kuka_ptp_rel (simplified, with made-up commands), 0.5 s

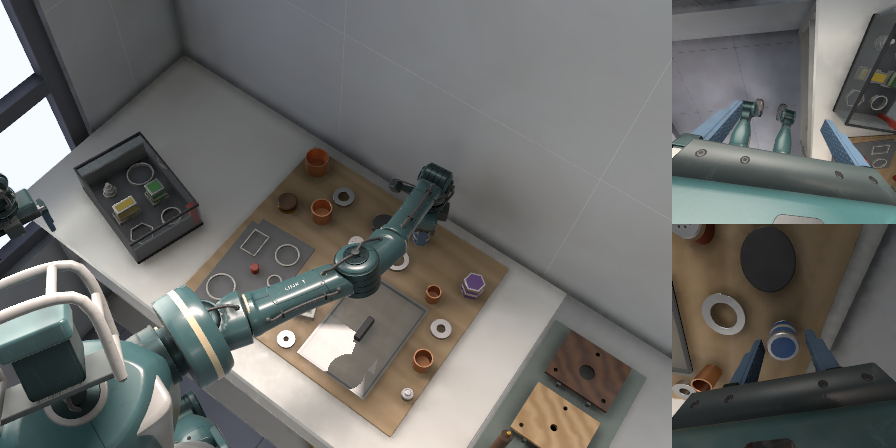R joints 86 105 -104 39 104 -80 -109, 84 -814 848, 0 0 -100, 67 -74 0, 57. L joints 108 4 -91 74 -73 96 -109, 463 -42 1028, 0 0 -100, 0 -100 0, 110. Torso joints 331. Base. Camera -497 -93 2386, 40 -31 -86, -58 -81 3

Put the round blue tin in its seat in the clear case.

R: PTP_REL {A1 0.03, A2 -0.10, A3 -0.16, A4 -0.12, A5 0.11, A6 0.03, A7 -0.05}
R: GRIP(36.7)
L: PTP_REL {A1 -0.01, A2 -0.03, A3 -0.01, A4 -0.06, A5 0.00, A6 0.01, A7 -0.02}
